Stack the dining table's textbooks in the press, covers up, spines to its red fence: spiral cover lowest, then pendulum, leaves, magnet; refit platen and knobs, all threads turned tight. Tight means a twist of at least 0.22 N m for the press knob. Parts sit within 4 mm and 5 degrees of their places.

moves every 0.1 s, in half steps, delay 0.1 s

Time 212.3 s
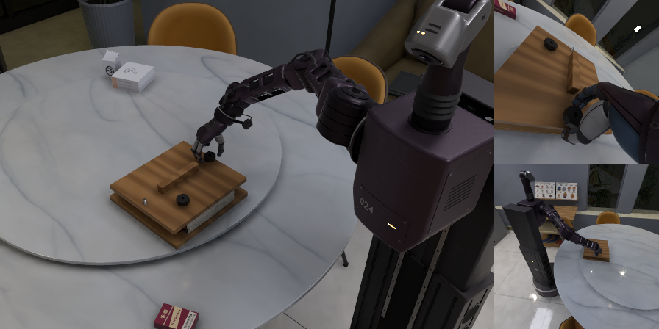C539 R476732544500600499408500460045t512511604i520568605m506568605r492534555l482533550e545652527

Rt500512500i499488500m500488500
Rt500512500i500488500m500488500
Rt500504500i500498500m500498499
R500500496502502500500t502516496i499494498m499494497r500500498l500500499
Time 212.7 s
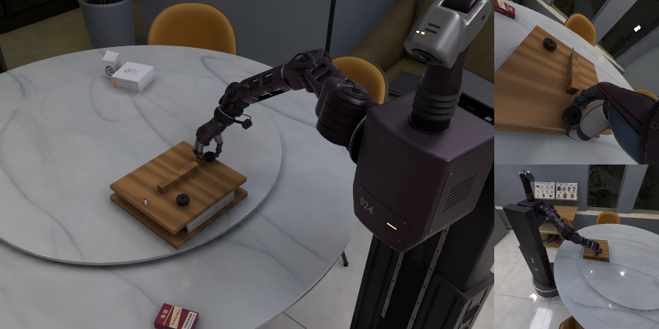C539 R476732544500600499408500460029t512518605i520559606m506559606r492534555l482533550e544652527

Rt503529489i498488496m499487494l500500498
R500498496500504500500t504534485i498484495m499484493r500500497l501500498
R500498496500518500500t504533485i498483494l501500498
R500498496500538500500t505535484i498480493m500481492r500500498l501500498
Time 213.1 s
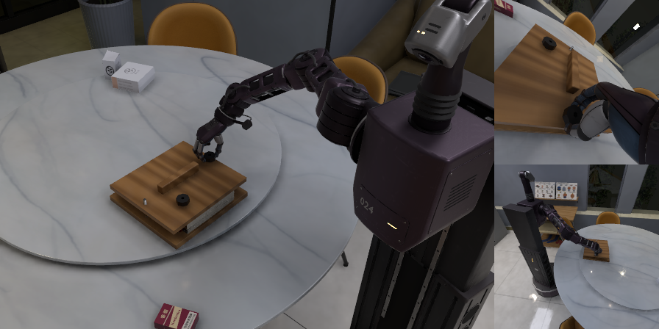C539 R476732544500600500407500463026t512521604i520560605m505559605r492534553l482533548e545652527

R498496498500570500500t505536484r500500498l500500498
R496496496500596500500t506536483i497480494r500500498l500500498
R496494496500610502500t507538482r500500498l500500498
R496496496500614502500r500500498e374414473
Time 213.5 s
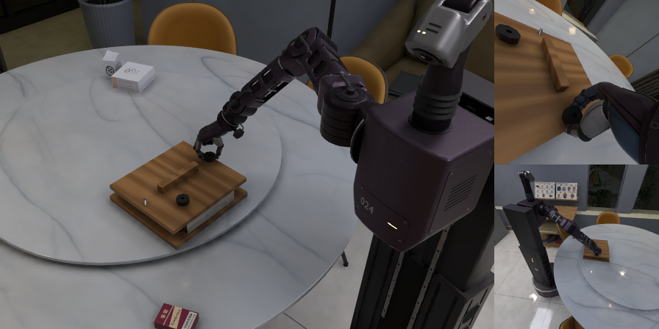C539 R476732544500600499403500525026t511520604i520558605m506558605r492533550l482533545e536634528

R496498498502616500500r500501498l500501499
R496498498502616500500t507538483i498482494m498483493l500501499e416486470
R498498500502616500500t507536484i499483494m498484493
R498498500500616500500t507534485i499484495m499485494r499501499l500501499
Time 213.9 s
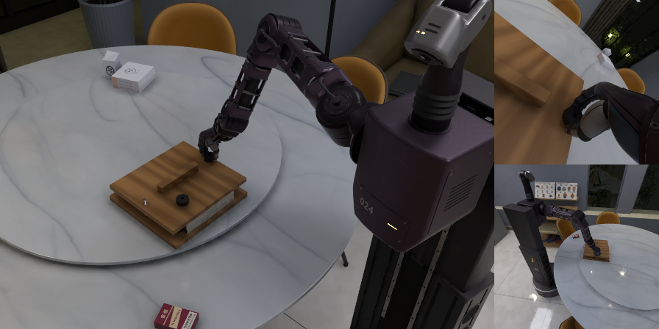C539 R476732543499600500444500583026t511519604i519558605m505557605r492534548l482534544e520628523

R498498500500614498500t506533486i498485495m500486494
R496498500500614500500t506532487m500487495
R496498500500614500500r500501499
R496498498500608500500t506531488i498486496
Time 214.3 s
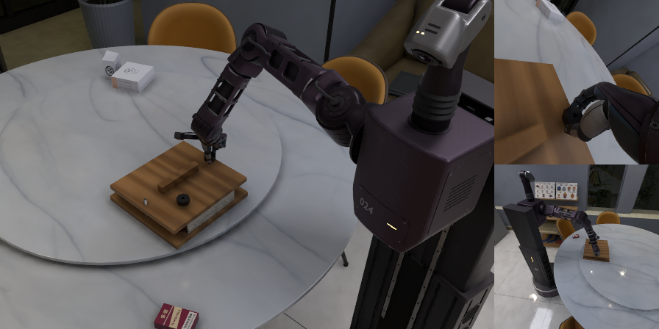C539 R477732544500600500522500597026t512519604i520558605m506557605r491535548l482535543e512632520

R494498498500588500500t506532487i498485495r500501499l500501500
R494498496500560502500t505533486i498484495
R494498496500532502500t505534486i497483495m499485494
Rt506534485i497482494
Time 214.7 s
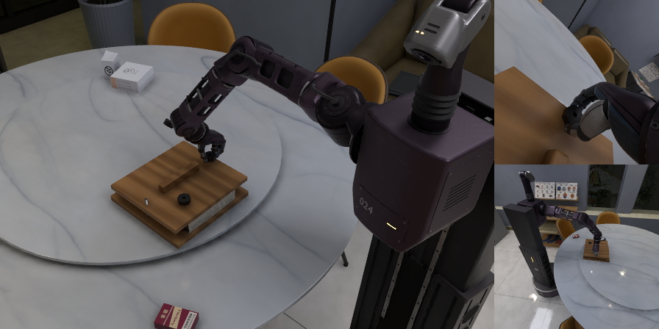C539 R477732544501600500570499571026t512520604i520559605m506558605r492536547l482535543e505639515

Rt506534485m499484493
R496498498i498481494
Rt506535484
Rt503519494i499490497m500491497
Rt500499500i499500500m501500500
R496498498500488502500t500498500i500502500m500502500
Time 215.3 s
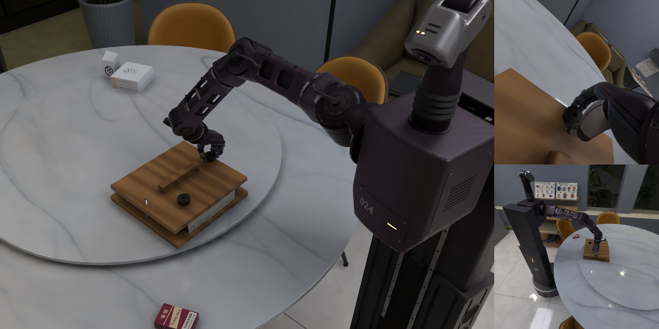C539 R476732543501600500572499569026t512520604i520559605m504558605r492536547l482536543e504639515

R496498498500470502500t500496500i500504500m500504500
R498498500500444502500t500490500i500509500m500509500r500500501l500500501
R498498500500414500500t501492500i500509500m501509500r500497503l500498504
R500498498500394500500i500504500r500498505l500499503e540470527
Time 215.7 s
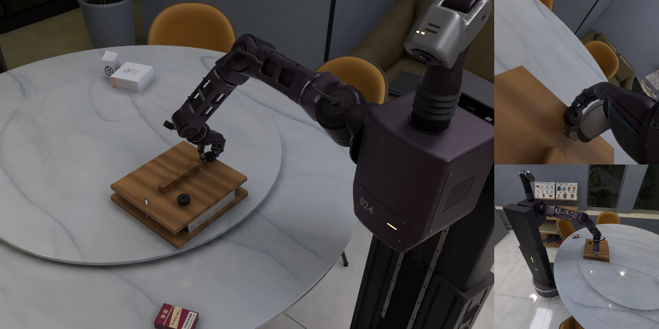C539 R476732544500600500556500583037t512515604i519565605m504564606r492536547l482536543e506637516

R502498496500388500500t500499500i501499500m500501500r500499503l501498504
R502498498500388502500m500498500r500500502l501499503
R500498500500388502500t500501500r500500502
R498498498500386500500i500499500
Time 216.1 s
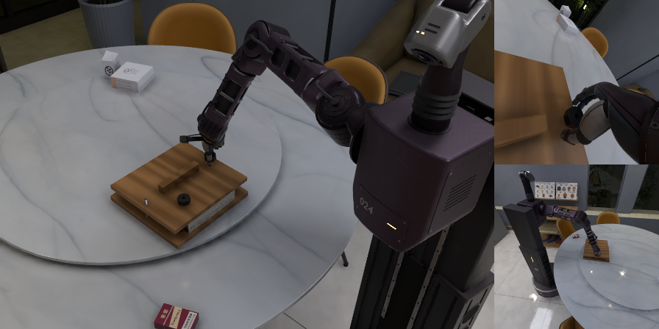C539 R476732544500600501482499598046t512510604i520568605m505569606r492534552l482533548e514630521

R500496496500384500500r500500502l500500501e554494522
R502496496498388500500r500500502l500500501
R504498498498396500500l500500501
R504498500500398500500r500500502
